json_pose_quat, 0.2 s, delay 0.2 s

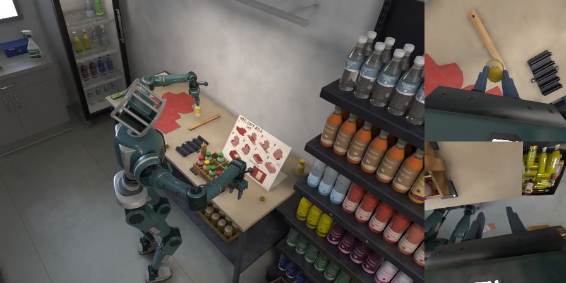R 440 -358 1023, 0 0 -100, 40 -92 0, 48. L 527 489 1039, 18 -9 -98, -42 -91 0, 29. Base. Camera -105 -1332 2331, 29 70 -65, 93 -36 3
{"right": {"position": [0.440, -0.358, 1.023], "rotation": [0.000, -0.979, -0.205, 0.001], "gripper": 0.048}, "left": {"position": [0.527, 0.489, 1.039], "rotation": [0.023, 0.972, -0.212, 0.097], "gripper": 0.029}, "base": [0.000, 0.000, 0.000]}

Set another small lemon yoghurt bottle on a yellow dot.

{"left": {"position": [0.515, 0.400, 1.087], "rotation": [0.025, 0.972, -0.212, 0.097], "gripper": 0.026}}
